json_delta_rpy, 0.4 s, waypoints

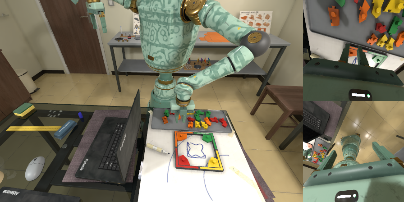R 386 -144 1207, 0 0 -100, 0 -100 0, 110. L 282 391 826, 0 1 -100, -75 66 0, 24. Base. Camera 733 708 1390, -49 -60 -63, -76 65 -3

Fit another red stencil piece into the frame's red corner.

{"right": {"position": {"x": 0.8, "y": 0.8, "z": 0.3}, "rotation": {"roll": 0.0, "pitch": 0.1, "yaw": 0.0}}, "left": {"position": {"x": -52.0, "y": -60.8, "z": 0.0}, "rotation": {"roll": -0.3, "pitch": 0.3, "yaw": -41.4}}, "base": {"forward": 0.3, "left": 0.0, "turn_left": 0.0}}
